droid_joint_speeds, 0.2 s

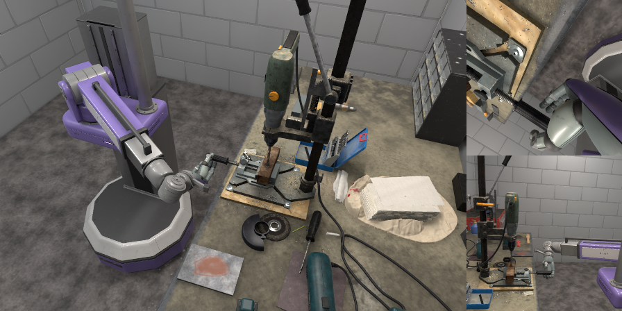R joints -60 82 89 59 -108 73, 117 527 906, -97 12 19, -19 0 -98, 42, tips 15 17 123, 21 74 123, 4 74 123, -12 76 120, -27 76 107. Torso joints 560. Camera 840 853 1718, -67 -23 -70, -34 94 2

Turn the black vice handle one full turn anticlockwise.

[-0.01, -0.38, 0.051, 0.88, -0.21, 0.07, 0.71, 0.000, 0.022, 0.000, 0.000, -0.031, 0.001, 0.000, -0.036, 0.000, 0.000, -0.034, 0.000, 0.002, -0.031, -0.004, 0.000]
